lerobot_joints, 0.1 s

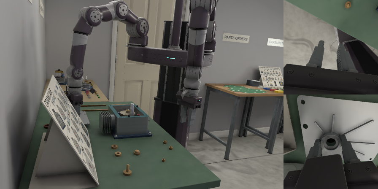R joints 18 65 31 75 1 9 5, 416 -304 40, -1 1 -100, -41 -91 0, 46. L joints 9 24 75 95 0 -14 148, 246 218 101, 0 0 -100, -39 -92 0, 32. Torso joints 907. Base. Camera 1172 485 426, -85 -47 -23, -50 86 8
{"right_j1.pos": 18.0, "right_j2.pos": 64.6, "right_j3.pos": 31.3, "right_j4.pos": 75.4, "right_j5.pos": 1.1, "right_j6.pos": 9.0, "right_j7.pos": 4.8, "right_grip.pos": 49, "left_j1.pos": 9.1, "left_j2.pos": 24.0, "left_j3.pos": 75.0, "left_j4.pos": 94.7, "left_j5.pos": 0.1, "left_j6.pos": -13.7, "left_j7.pos": 147.7, "left_grip.pos": 34, "t1.pos": 906.8, "forward.pos": 0.0, "left.pos": 0.0, "turn_left.pos": 0.0}

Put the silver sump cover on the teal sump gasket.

{"right_j1.pos": 16.9, "right_j2.pos": 54.7, "right_j3.pos": 33.4, "right_j4.pos": 83.7, "right_j5.pos": -0.6, "right_j6.pos": 8.6, "right_j7.pos": 7.7, "right_grip.pos": 38, "left_j1.pos": 9.3, "left_j2.pos": 24.1, "left_j3.pos": 75.1, "left_j4.pos": 94.7, "left_j5.pos": 0.0, "left_j6.pos": -13.8, "left_j7.pos": 147.7, "left_grip.pos": 34, "t1.pos": 907.2, "forward.pos": 0.0, "left.pos": 0.1, "turn_left.pos": 0.0}
